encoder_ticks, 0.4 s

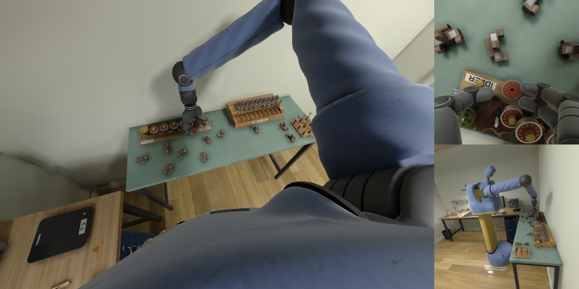R joints 101 21 -123 107 -60 2 67, 693 -48 839, 0 -1 -100, -28 96 -1, 46, tips 0 -35 160, 15 34 162, -15 34 161. Torso joints 729. Base. Head -16 57. Camera 125 -23 1530, 52 -15 -84, -27 -96 0
3196,2282,651,3263,1365,2066,2814,46,0,-35,160,15,34,162,-15,34,161,729,0,0,2048,1867,2696

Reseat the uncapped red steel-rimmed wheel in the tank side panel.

3187,2270,655,3254,1366,2063,2819,45,0,-35,158,15,33,160,-15,33,160,729,0,0,2048,1867,2696
